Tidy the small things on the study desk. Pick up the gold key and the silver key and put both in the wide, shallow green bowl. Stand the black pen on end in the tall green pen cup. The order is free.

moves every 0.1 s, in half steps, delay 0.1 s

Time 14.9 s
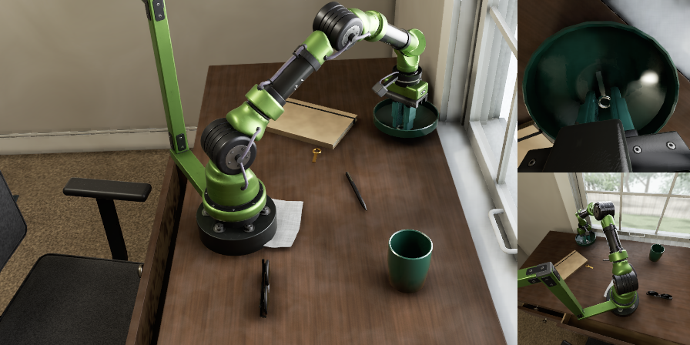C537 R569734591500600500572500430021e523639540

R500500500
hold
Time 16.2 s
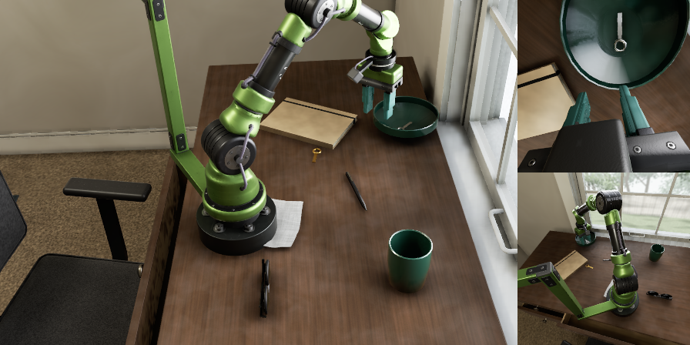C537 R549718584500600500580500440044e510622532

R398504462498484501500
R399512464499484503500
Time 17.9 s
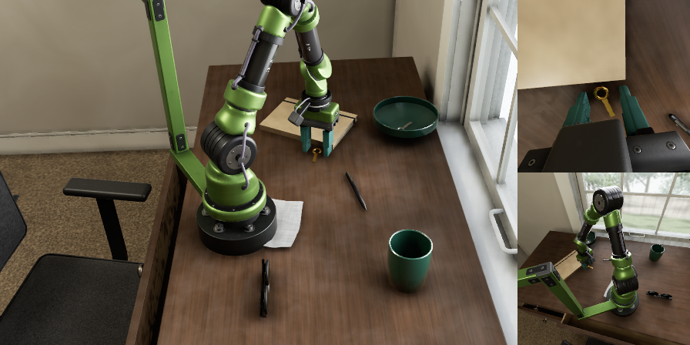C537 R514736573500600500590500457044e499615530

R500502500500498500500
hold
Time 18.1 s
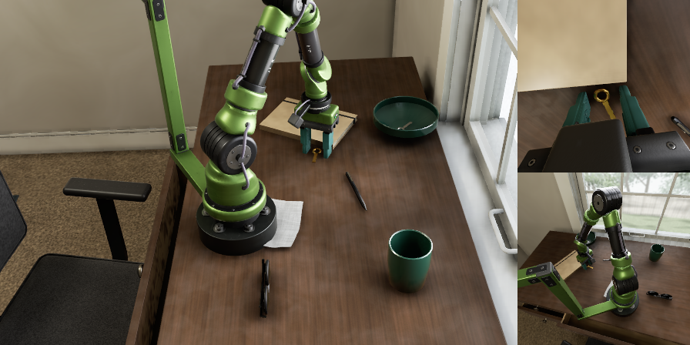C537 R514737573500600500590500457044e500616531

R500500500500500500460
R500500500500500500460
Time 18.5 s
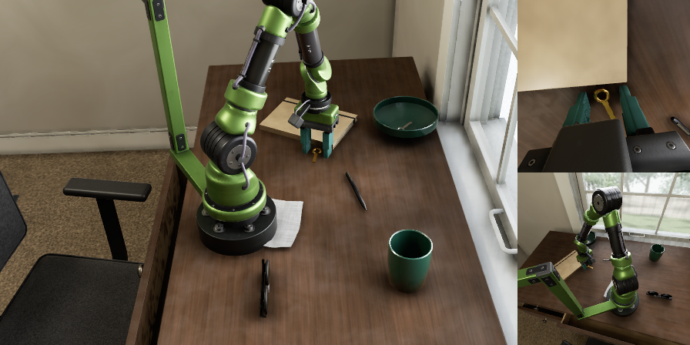C537 R514737573500600500591500458036e500616531

R500500500500500500471
hold
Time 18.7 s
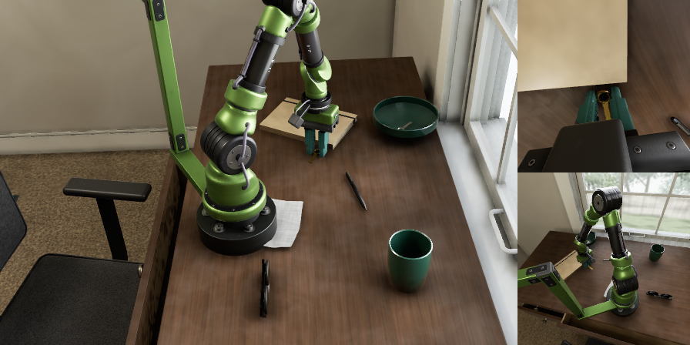C537 R514737573500600500591500458021e500616531

R500496500
R503476501
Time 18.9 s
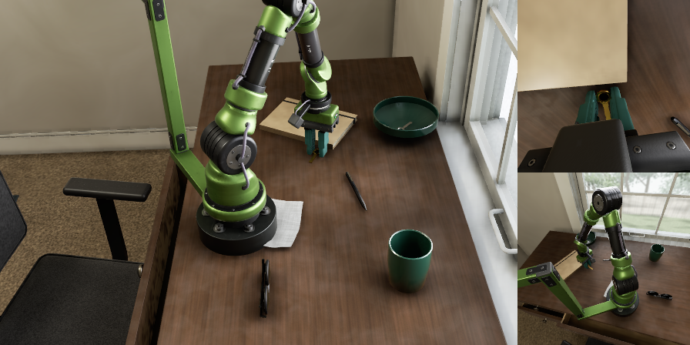C537 R514737573500600500591500458021e500616531

R505456502
R508448503
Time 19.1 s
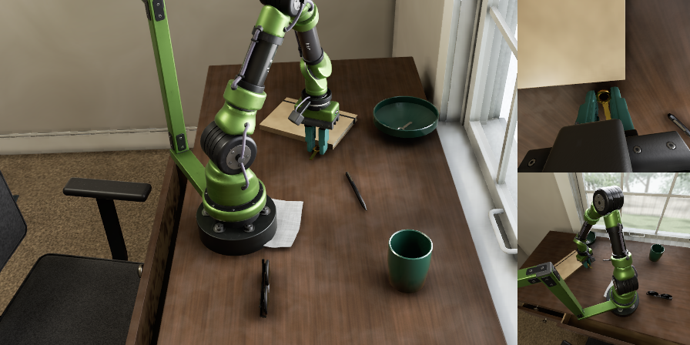C537 R515733573500600500591500458020e499615530

R510452503
R507470501
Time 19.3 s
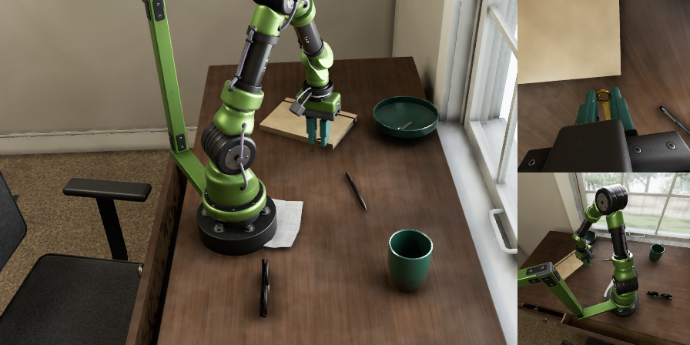C537 R516728573500600500591500458020e496613527

R503490501
hold
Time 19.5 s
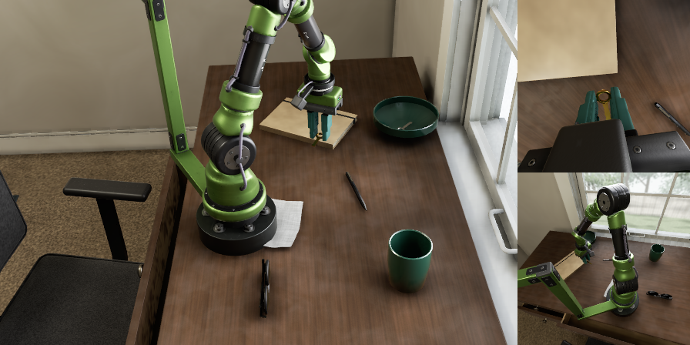C537 R516725574500600500591500458021e494611525

hold
R520488507
R545476516
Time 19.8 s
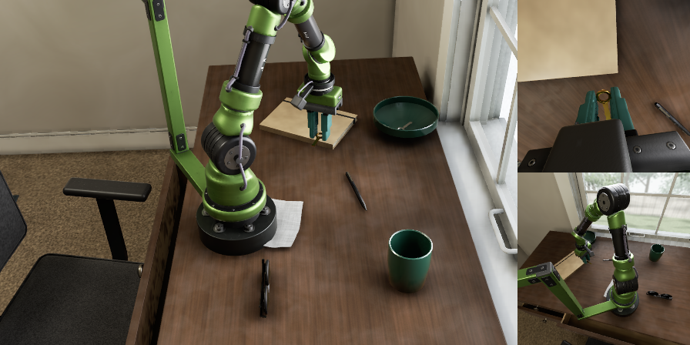C537 R516725574500600500591500458021e494612525

R571470525
R586472532
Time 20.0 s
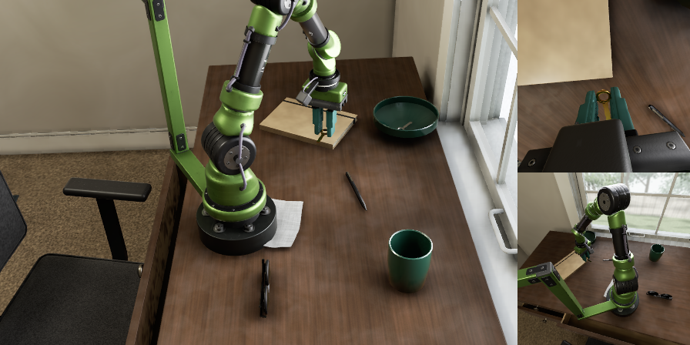C537 R521723575500600500591500458021e495612525

R598480533
R601490534
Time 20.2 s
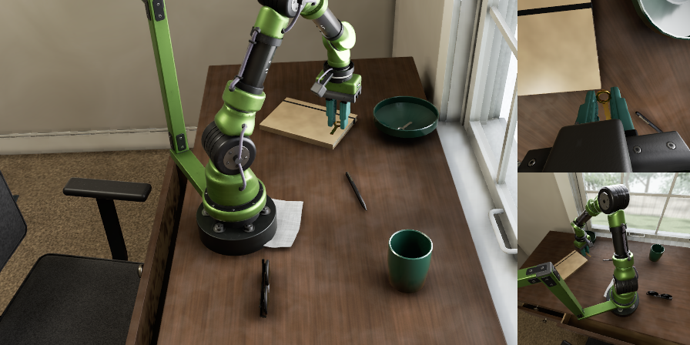C537 R530720579500600500591500458021e499614526

R601496536
R601500536
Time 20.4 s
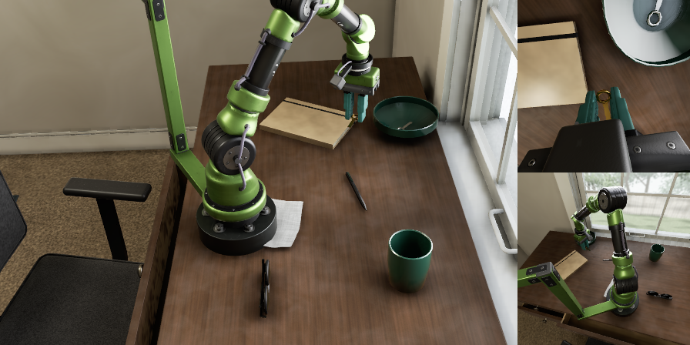C537 R541718582499600500591500458021e506618528

R601502536
R599508537
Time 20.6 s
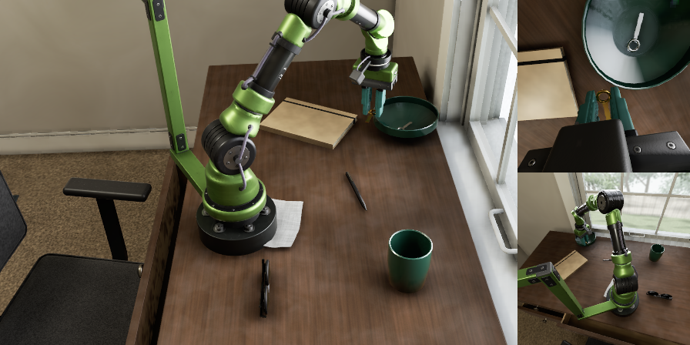C537 R552718586499600500591500458021e512623532

R592528534
R577552529
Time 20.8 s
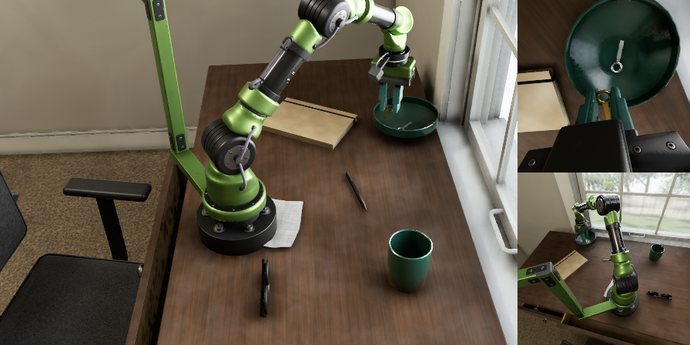C537 R562719590499600500591500458021e518630535

R550564516
R521560509
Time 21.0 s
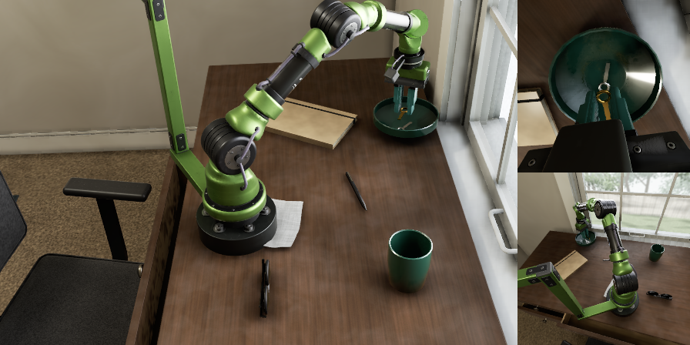C537 R571724593499600500591500458021e523638539

R506542504
R501524502500500500511
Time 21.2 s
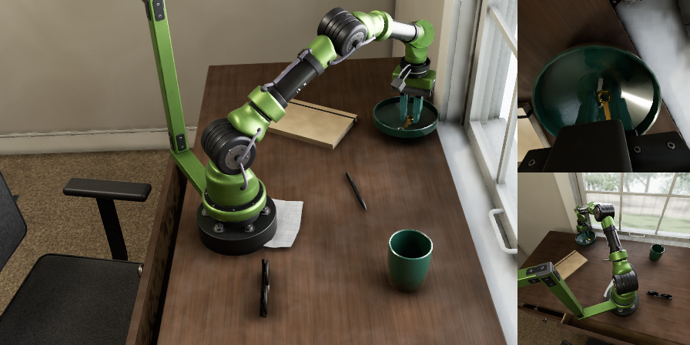C537 R574731594500600500591500458021e526643541

R500510500500500500500
hold
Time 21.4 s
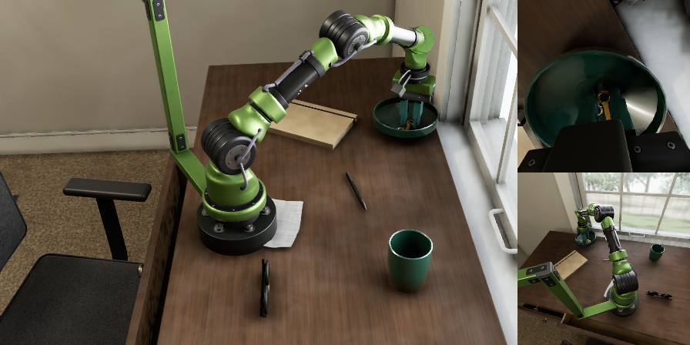C537 R574734594500600500591500458021e527644542

hold
hold
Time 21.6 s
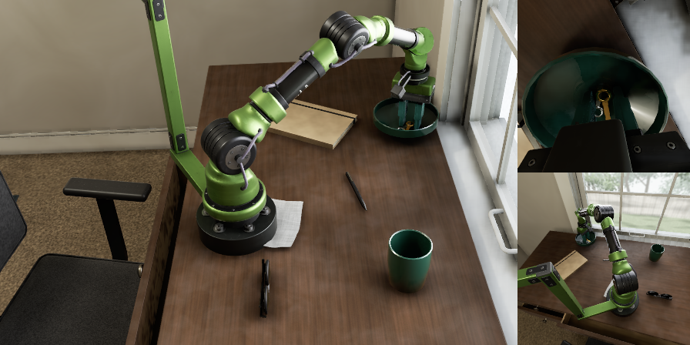C537 R574734594500600500591500458031e527644542

hold
R498476496
R494450490502498499500
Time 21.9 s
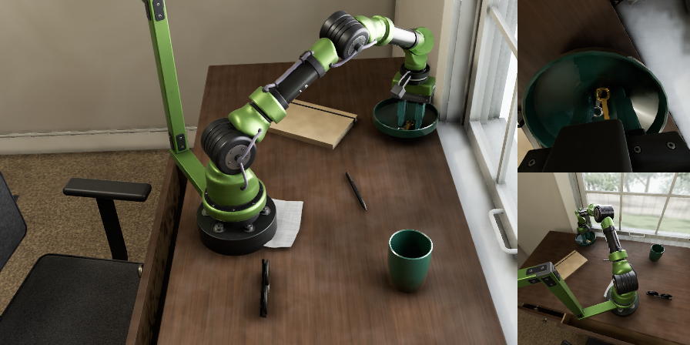C537 R574734594500600500591500458032e527644542

R484432472508490499500e481442449
R472432449514482498503
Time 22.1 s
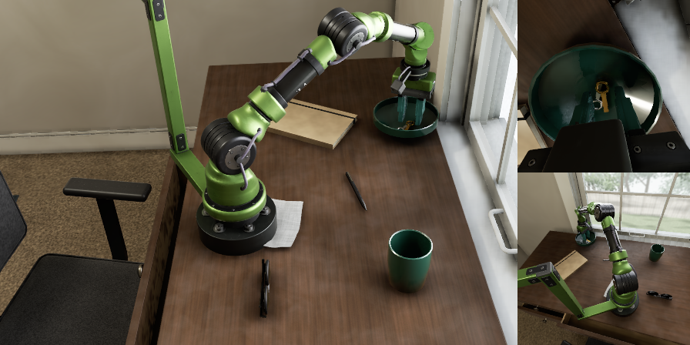C537 R573729593500600501591500458032e525641540

R462452427519478499500
R453476416521476498500
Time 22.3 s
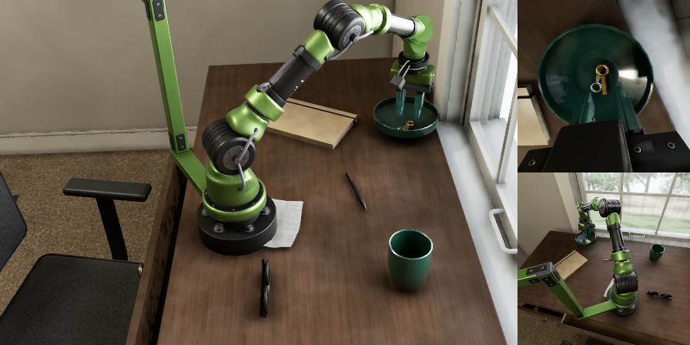C537 R571721588501600506593501464032e522633532

R450492410519476499500
R450496408519476499500
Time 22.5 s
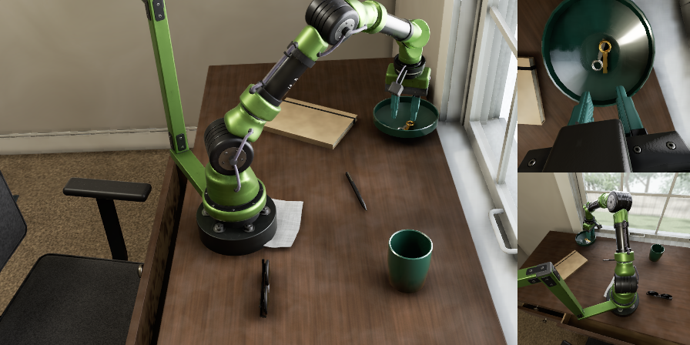C537 R566718579501599514596503473035e518625521

R450500408520476501500
R449500406520476501500
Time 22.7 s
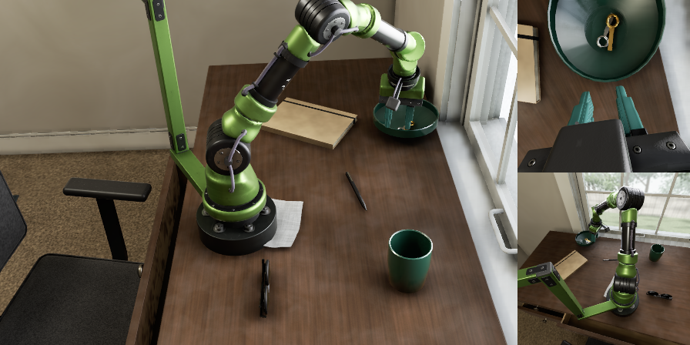C537 R560718569501598521598503482035e513620512

R449498406519476499500
R450498408519476499500e444478443
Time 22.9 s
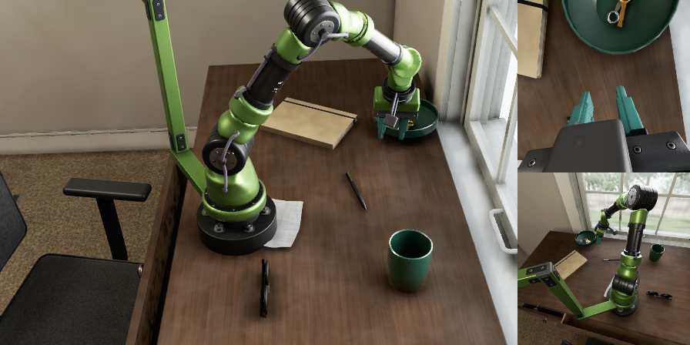C537 R555718559499596528599504491035e508616503

R450504410519476499500e444478469
R450508410519476499500e452480494
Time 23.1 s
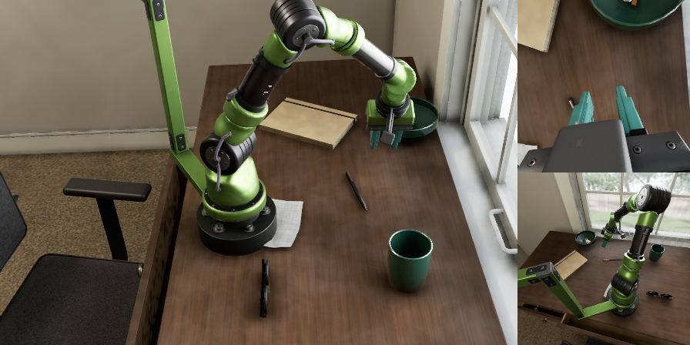C537 R549718549497594535600503500035e502614496

R452520414519476499500e474490500
R455534421519476499500e501502491
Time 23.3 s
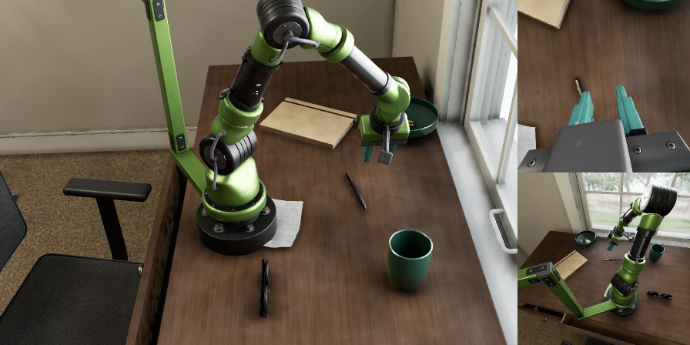C537 R544719539494591541600503508035e496612495

R467542440514482498500e519510484
R480540461e524512486
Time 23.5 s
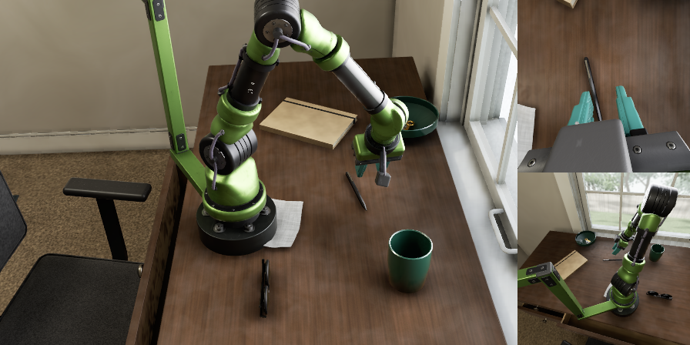C537 R539722531491588547599501517035e495612494

R490526480e515508494
R495510493
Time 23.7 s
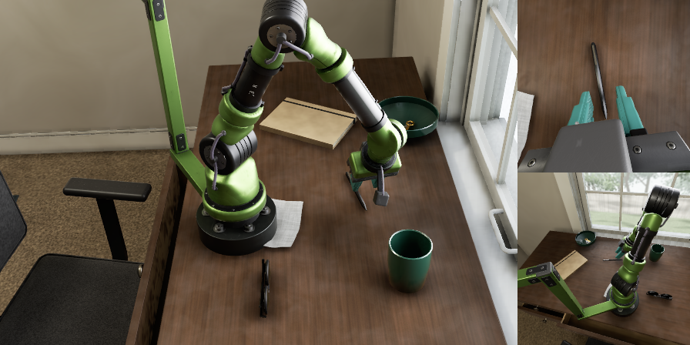C537 R537726526490586549598500520035e498613492

hold
hold
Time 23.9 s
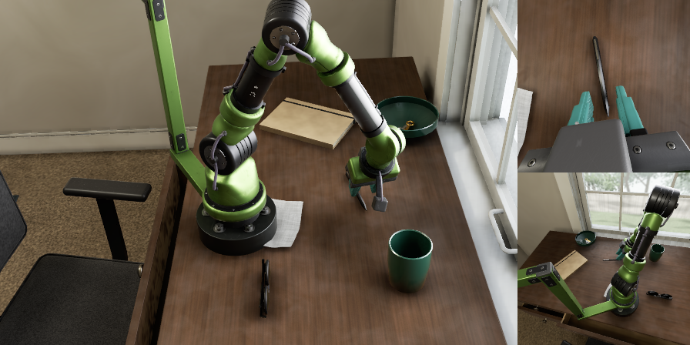C537 R536728525490586549598500520035e499613492

R501524497
R501544497500502500500e538520493
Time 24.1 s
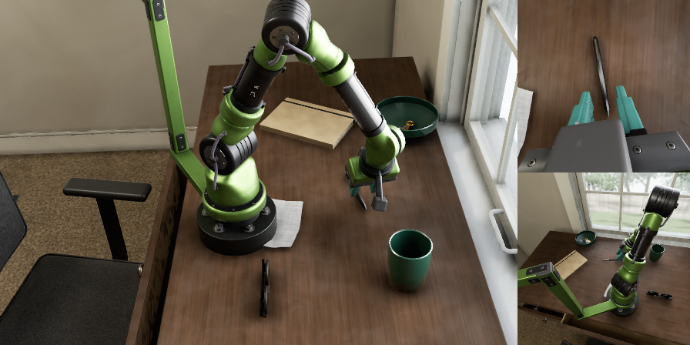C537 R536728525490587549598500520035e499613492

R499538498e535518501
R500520500e519508505
